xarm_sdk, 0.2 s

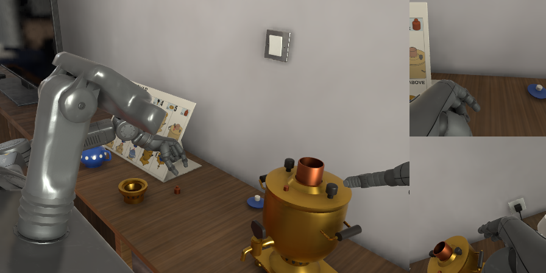R 495 -263 405, 24 84 -48, 95 -31 -7, 96, tips 15 -12 123, 21 106 124, 4 106 125, -13 107 122, -28 104 102. L 619 379 113, 22 -53 -81, -92 -39 0, 28, tips 15 -17 124, 15 -76 126, 7 -43 74, -10 -40 66, -22 -39 59. Camera -2 -432 652, 61 69 -39, 76 -65 4
right.set_servo_cartesian([495.3, -262.6, 405.5, -171.5, -60.9, 64.4])
right.set_gripper_position(850)
right.move_thumb(14.9, -12.0, 123.1)
right.move_index(21.1, 105.6, 124.2)
right.move_middle(3.9, 106.3, 125.3)
right.move_ring(-12.5, 106.7, 121.6)
right.move_little(-28.1, 104.4, 102.2)
left.set_servo_cartesian([619.2, 379.0, 113.4, -179.9, -35.4, -67.4])
left.set_gripper_position(245)
left.move_thumb(15.0, -16.8, 124.4)
left.move_index(15.4, -75.8, 125.5)
left.move_middle(6.6, -43.1, 74.5)
left.move_ring(-10.4, -40.3, 66.2)
left.move_little(-21.7, -38.6, 59.4)

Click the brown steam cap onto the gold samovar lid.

right.set_servo_cartesian([495.3, -262.6, 405.4, -171.5, -61.0, 64.3])
left.set_servo_cartesian([616.9, 413.0, 89.2, -180.1, -37.3, -64.3])
left.set_gripper_position(242)
left.move_index(15.4, -76.0, 125.5)
left.move_middle(6.6, -43.0, 74.5)
left.move_ring(-10.5, -40.4, 66.3)
left.move_little(-21.4, -38.6, 59.3)
